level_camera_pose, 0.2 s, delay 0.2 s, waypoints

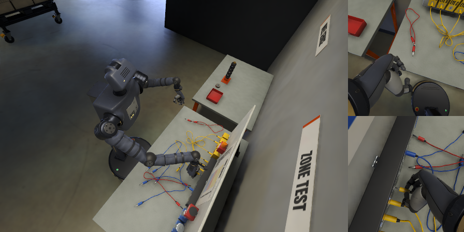R 319 1254 345, 54 83 13, -55 47 -69, 1, tips 14 35 106, 18 56 108, 7 45 63, -11 43 56, -22 42 51. L 160 1172 944, -35 79 -50, -90 -43 -5, 13, tips 17 -27 106, 17 -67 108, 6 -43 74, -10 -40 66, -22 -39 59. Base. Camera 1311, 9 82 57, 99 -11 0
R580814336554583513445547431001t500500500i500500500m500500500r500500500l500500500 L540793486465579450410457495013t500500500i500500500m500500500r500500500l500500500 B500500500

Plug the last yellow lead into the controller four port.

R576815339558581507443546432000t502504498i502492495r501500501l501499501 Lt499501500i500499500r500500499
